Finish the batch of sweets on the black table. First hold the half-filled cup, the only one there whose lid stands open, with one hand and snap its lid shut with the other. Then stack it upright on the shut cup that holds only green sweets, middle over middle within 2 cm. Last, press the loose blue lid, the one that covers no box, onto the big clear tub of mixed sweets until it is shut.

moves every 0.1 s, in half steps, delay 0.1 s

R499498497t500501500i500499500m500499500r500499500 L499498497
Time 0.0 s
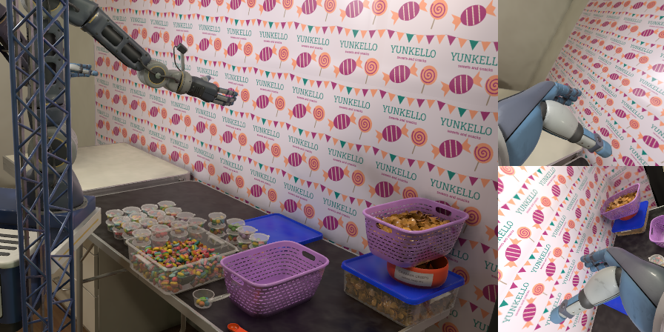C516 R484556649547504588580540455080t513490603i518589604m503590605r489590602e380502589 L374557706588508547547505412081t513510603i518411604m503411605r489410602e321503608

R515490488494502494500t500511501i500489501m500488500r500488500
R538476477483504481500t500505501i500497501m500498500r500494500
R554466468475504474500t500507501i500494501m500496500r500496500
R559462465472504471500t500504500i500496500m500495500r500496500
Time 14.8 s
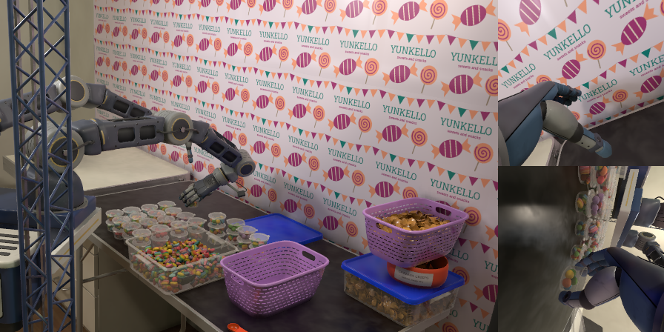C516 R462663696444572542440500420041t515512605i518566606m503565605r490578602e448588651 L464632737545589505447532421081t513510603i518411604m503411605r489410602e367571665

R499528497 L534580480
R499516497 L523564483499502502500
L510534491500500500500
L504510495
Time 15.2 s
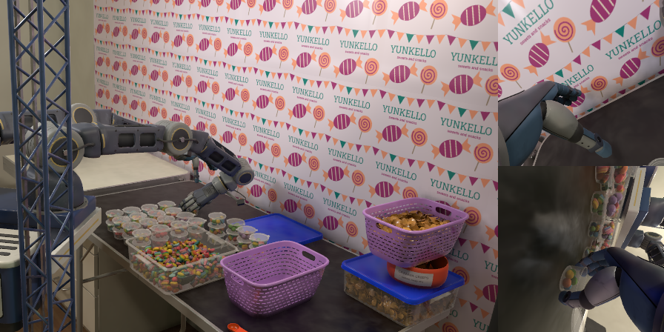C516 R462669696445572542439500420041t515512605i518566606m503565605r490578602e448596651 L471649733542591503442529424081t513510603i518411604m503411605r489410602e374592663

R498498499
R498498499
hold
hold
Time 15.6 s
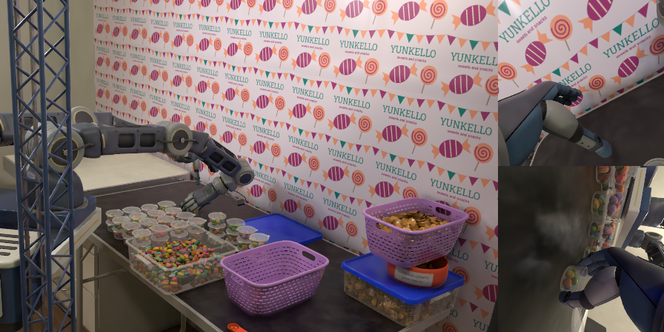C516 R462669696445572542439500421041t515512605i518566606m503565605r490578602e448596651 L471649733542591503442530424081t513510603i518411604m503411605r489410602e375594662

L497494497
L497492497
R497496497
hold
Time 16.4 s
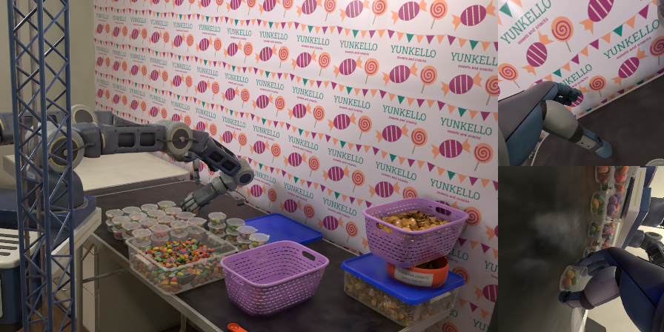C516 R462669696445572542439500421041t515512605i518566606m503565605r490578602e448595651 L471649733542591504442530424081t513510603i518411604m503411605r489410602e374593663

L500532487
L499536485
L499530478
L499518472
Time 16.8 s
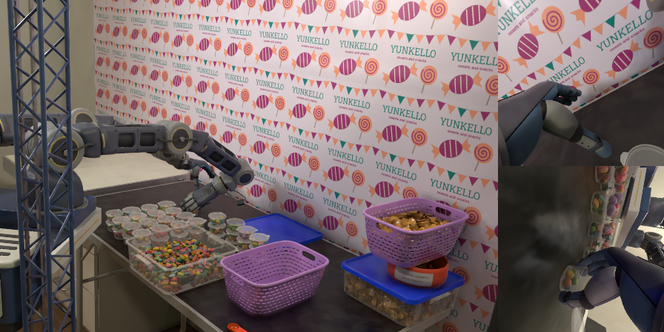C516 R462669696445572542439500421041t515512605i518566606m503565605r490578602e448595651 L471656731542591503442530424081t513510603i518411604m503411605r489410602e375595662

L498496470
L496480469
L494470468
L495472466
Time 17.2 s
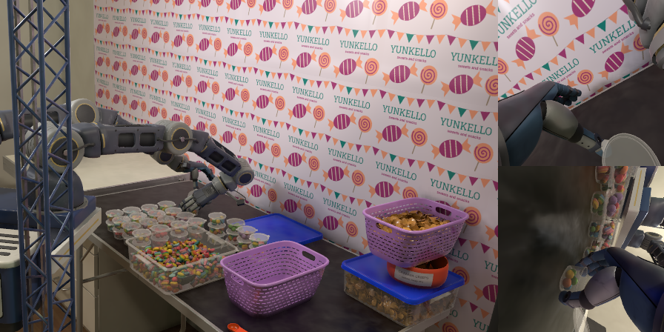C516 R462669696445572542439500421041t515512605i518566606m503565605r490578602e448595651 L471655725542591504442530424081t513510603i518411604m503411605r489410602e376586661

L495478465
L497484461
L495490460
L495494458
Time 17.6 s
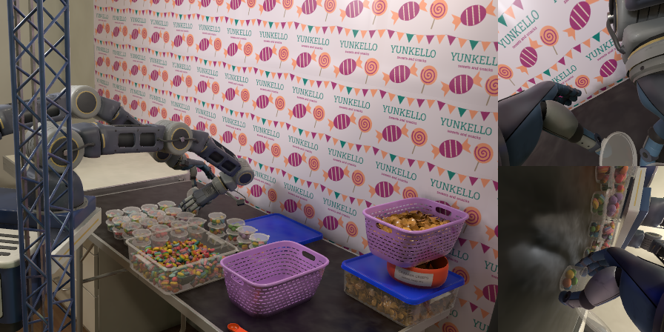C516 R462669696445572542439500421041t515512605i518566606m503565605r490578602e448595651 L470651717542591504442530424081t513510603i518411604m503411605r489410602e379575656

L495498458
L495504460e522478467
L494512462
L495518465
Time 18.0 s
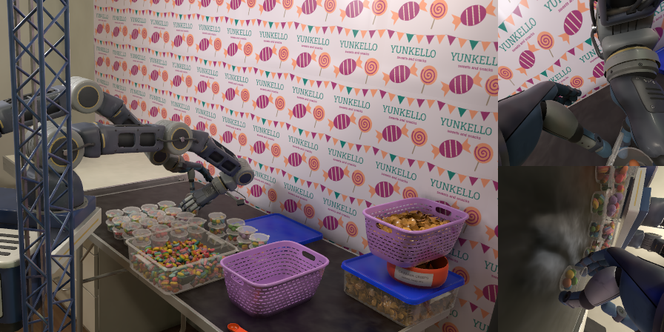C516 R462669696445572542439500421041t515512605i518566606m503565605r490578602e448595651 L469652709542591503442530424081t513510603i518411604m503411605r489410602e383568650

R498498499 L495520471
L497522478
L497522484
L497520490
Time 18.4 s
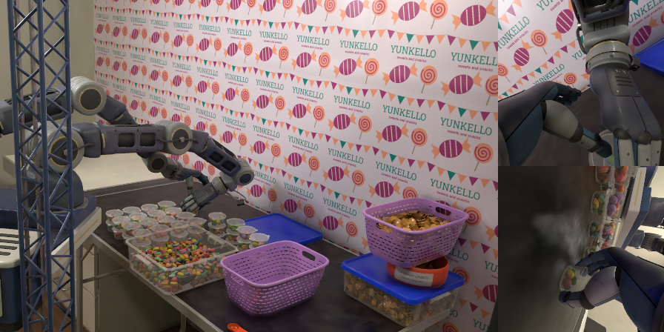C516 R462669696445572542439500421041t515512605i518566606m503566605r490578602e448596651 L468658703542591504442530424081t513510603i518411604m503411605r489410602e386568645

L498518493
L499518496
L499520496
L497526497
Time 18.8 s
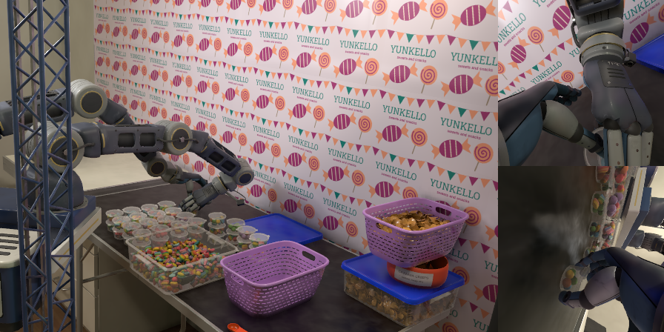C516 R462669696445572542439500421041t515512605i519566606m503566605r490578602e448596651 L468659703542590503442530424081t513512603i518411604m503411605r489410602e387570645

L496530494
L496528494
Lt497498501
L496528492
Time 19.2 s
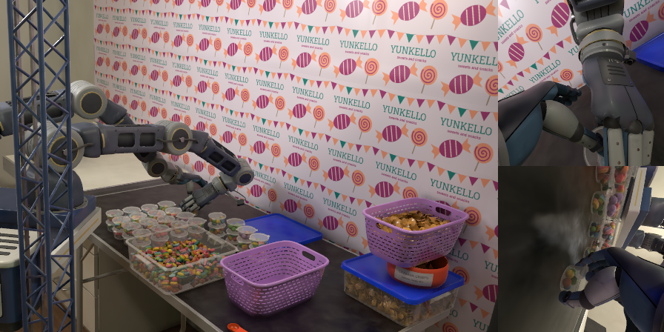C516 R462669696445572542439500421041t515512605i519566606m504566605r490578602e448596651 L468660703542591502442529424081t515512603i518411604m503411605r489410602e387571646

Lt496497501
Lt495497501
L498526495
L498516495t494496501
L494502498
L486472516t494496501
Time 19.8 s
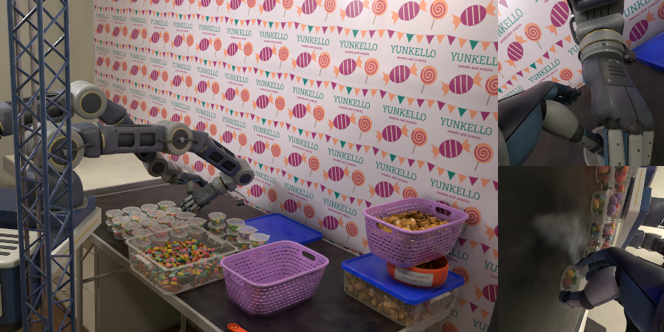C516 R462669696445572542439500421041t515512605i519566606m504566605r490578602e448596651 L468660703541591502442528423081t514511603i518411604m503411605r489410602e386570646

L476440538
L463418551t500501500
R499492497 L451418551t503502500
R502470494 L432428544503498499500
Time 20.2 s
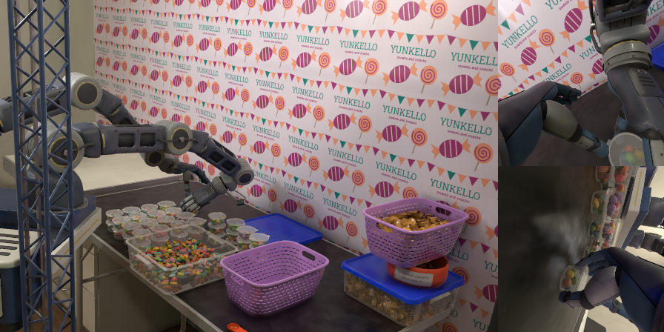C516 R462669696445572542439500421041t515512605i519566606m503566605r490578602e448595651 L463648711542591503442529424081t510509604i518411604m503411605r489410602e377560652

R503442492500502500500 L413442531503494497500
R504412489500510500500 L399458516506490496500t501501500
R506396483500520500500 L392470505508486494500
R514394467500528500500 L391476498509486493500e476446479
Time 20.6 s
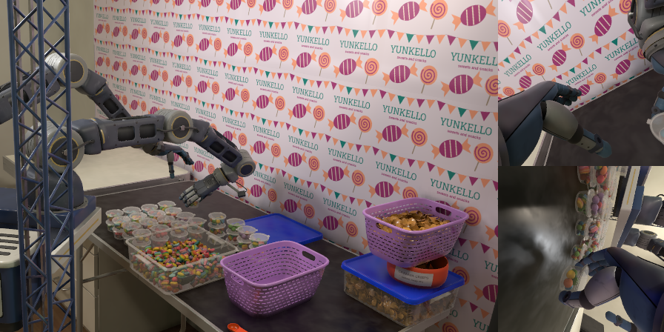C516 R463655694447572545435500424041t515512605i518566606m503566605r490578602e448577649 L444638717544590509447533422081t512510603i518411604m503411605r489410602e368546652

R521404450500532500500 L388478499509486493500
R538432428500532500500 L390478500509484493500
R548462411500532500500 L390478500509484493500
R553484402499532502500 L391478498509486493500
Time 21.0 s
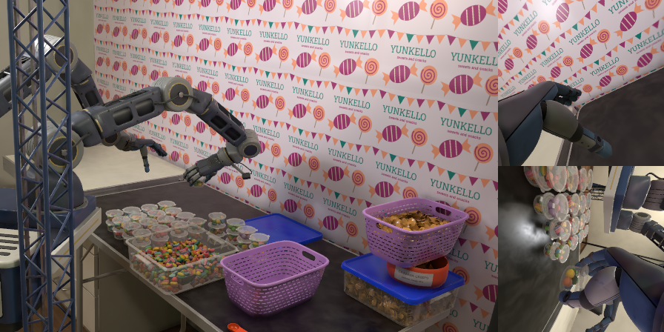C516 R470638683459572556420500441041t515512605i518566606m503566605r490578602e450558638 L421633718547586520458541419081t513511603i518411604m503411605r489410602e361537650

R556492401500532500500 L390478500510486491500
R556496399500532500500 L390478500508486490500
R554498398500532500500 L391478498507486492500e461478503
R554500400500532500500 L391478498507486492500e463482504
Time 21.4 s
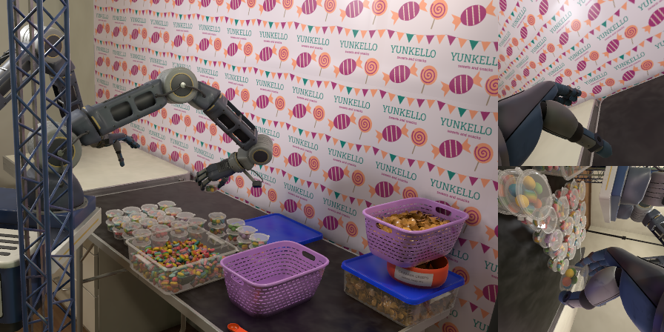C516 R482637662473572564408500462041t515512605i518566606m503566605r490578602e456553625 L397628719550581530470549418081t513511603i518411604m503411605r489410602e352531650

R556500401500532500500 L392480499508486490500e461486508
R556500401500532500500 L407482499507488492500
R552502404500528500500 L429486498505490493500
R545508418500518500500 L460492499
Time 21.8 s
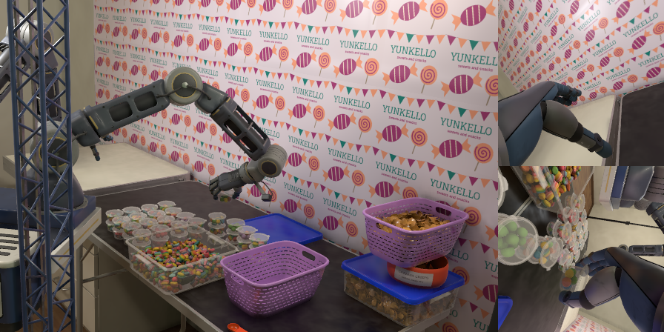C516 R493637644487572568402500482041t515512605i518566606m503566605r490578602e460553615 L379625719552577538480554418081t513511603i518411604m503411605r489410602e345529651

R534514438 L485496499
R519510464 L498498499502500501500
hold
R500498500
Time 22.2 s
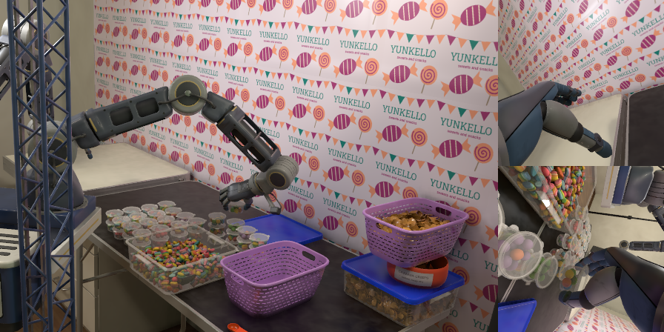C516 R501639630492572569401499490041t515512605i518566606m503566605r490578602e464557608 L374624719552575541483556419081t513511603i518411604m503411605r489410602e343529652

hold
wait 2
L499500497
hold
hold
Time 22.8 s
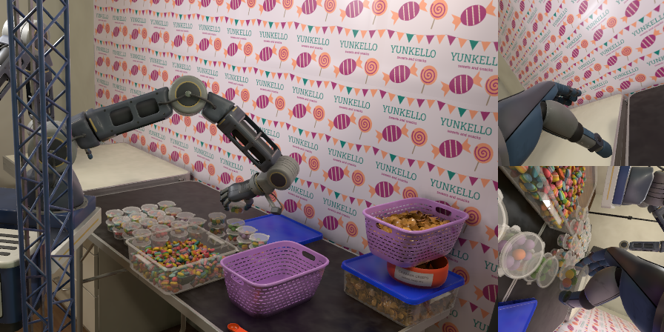C516 R501640631492572569401500489041t515512605i518566606m503566605r490578602e464557608 L374624719552575541483556419081t513511603i518411604m503411605r489410602e343529652

hold
R498508499
R498516499
R498522499500502500500
R498524499
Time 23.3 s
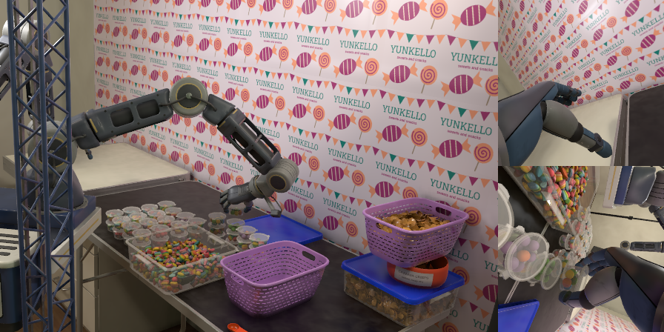C516 R501642631492572569401500490041t515512605i518566606m503566605r490578602e465559608 L374624719552575541483556419081t513511603i518411604m503411605r489410602e343529652

R497520497
R499516497
R499510497
R498508499
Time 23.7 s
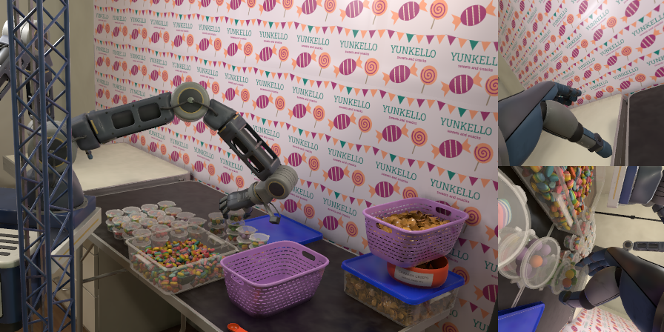C516 R501647631493572569400499490041t515512605i518566606m503566605r490578602e466561608 L374624719552575541483556419081t513511603i518411604m503411605r489410602e343529652

hold
hold
hold
Rt500504500i500498500m500498500
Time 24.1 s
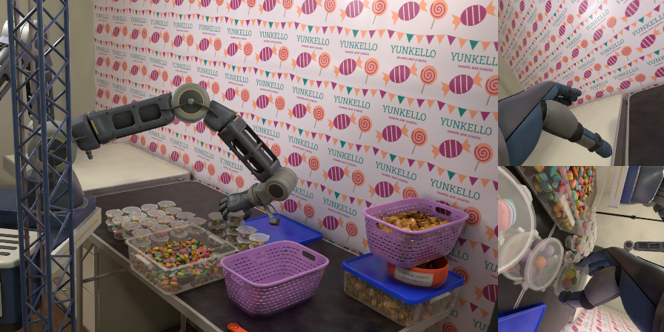C516 R500647631493572569400500490041t515512605i518566606m503566605r490578602e466562608 L374624719552575541483556419081t513511603i518411604m503411605r489410602e343529652

Rt500501500i500499500m500499500
Rt500498500i500502500m500502500r500502500
Rt500496500i500504500m500504500r500505500
Rt500491500i500510500m500510500r500510500
Rt499485500i500515500m500515500r500507500
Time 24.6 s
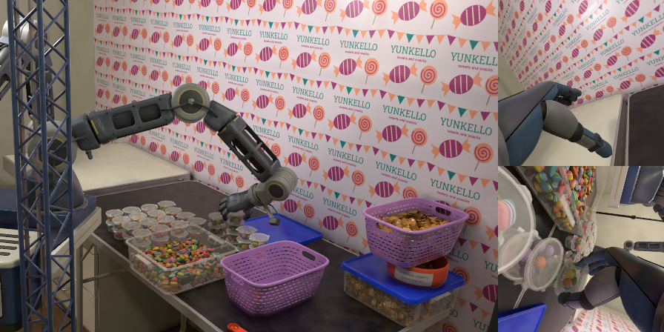C516 R500647631493572569400500490050t514508605i519571606m503570606r489583603e466562608 L374624719552575541483556419081t513511603i518411604m503411605r489410602e343529652

Rt499489499i499511499m500512499r500506500
Rt499494499i499506499r500500499
Rr500496500
Rr500494500
